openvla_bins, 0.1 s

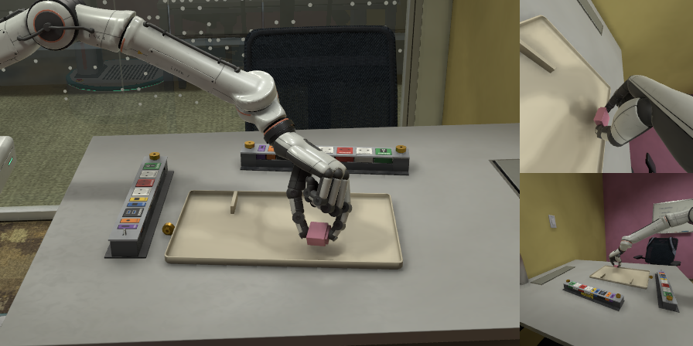R 116 111 1417, -4 100 3, 95 4 -30, 20, tips 22 38 176, 21 95 178, 9 64 89, -14 61 80, -31 59 72. Base. Camera 741, -2 -91 -41

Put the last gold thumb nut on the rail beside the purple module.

122 127 129 142 145 131 9 128 128 128 128 128 128 128 128 128 128 128 128 128 128 128 128 128 128
